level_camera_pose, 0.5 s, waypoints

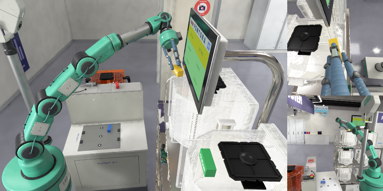R 169 451 995, 19 59 -78, -77 -41 -50, 34. Camera 988, -1 54 84, 100 1 0
R542613499519559422423459450034

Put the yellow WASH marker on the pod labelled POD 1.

R549620485519559421423459451025
